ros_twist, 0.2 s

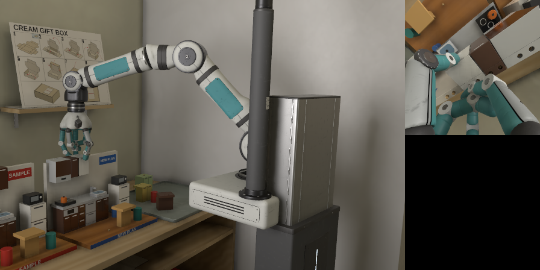R 593 334 250, -1 2 -100, 99 15 -1, 43, tips 0 -45 148, -13 4 121, 12 17 148, -13 18 146, 20 7 93. Base. Camera -687 1110 534, 66 -74 -14, -74 -67 3

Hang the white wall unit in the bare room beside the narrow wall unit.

twist: {linear: {x: 0.000, y: 0.000, z: 0.000}, angular: {x: 0.00, y: 0.00, z: 0.00}}
gripper: {position: 0.060}
thumb: {thumb_x: 0.000, thumb_y: -0.068, thumb_z: -0.009}
index: {index_x: 0.000, index_y: 0.000, index_z: 0.000}
middle: {middle_x: 0.015, middle_y: 0.032, middle_z: 0.002}
ring: {ring_x: -0.015, ring_y: 0.018, ring_z: 0.005}
little: {little_x: 0.000, little_y: 0.000, little_z: 0.000}
cmd_vel: {linear: {x: 0.000, y: 0.000}, angular: {z: 0.00}}
